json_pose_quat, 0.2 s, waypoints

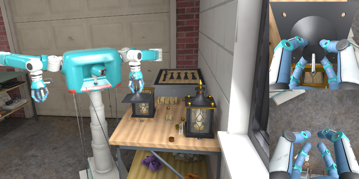R 317 -377 225, 0 0 -100, 40 -92 0, 22, tips 0 -18 123, 18 0 124, 0 18 124, -17 0 123. L 514 178 247, 0 0 -100, 22 -97 0, 35, tips 0 23 122, 24 0 123, 0 -25 123, -24 0 122. Base. Camera 1685 -244 645, -90 32 -30, 35 94 -6
{"right": {"position": [0.317, -0.377, 0.225], "rotation": [0.002, -0.979, -0.202, 0.000], "gripper": 0.022, "thumb": [0.000, -0.018, 0.123], "index": [0.018, 0.000, 0.124], "middle": [0.000, 0.018, 0.124], "ring": [-0.017, 0.000, 0.123]}, "left": {"position": [0.514, 0.178, 0.247], "rotation": [0.002, -0.994, -0.113, 0.000], "gripper": 0.035, "thumb": [0.000, 0.023, 0.122], "index": [0.024, 0.000, 0.123], "middle": [0.000, -0.025, 0.123], "ring": [-0.024, 0.000, 0.122]}, "base": [0.000, 0.000, 0.000]}

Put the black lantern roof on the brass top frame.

{"right": {"position": [0.317, -0.377, 0.226], "ring": [-0.018, 0.000, 0.123]}, "left": {"position": [0.491, 0.193, 0.264], "rotation": [0.002, -0.994, -0.111, 0.001], "gripper": 0.020, "thumb": [0.000, -0.004, 0.105], "index": [-0.014, 0.000, 0.096], "middle": [0.000, 0.015, 0.095], "ring": [0.014, 0.000, 0.096]}}
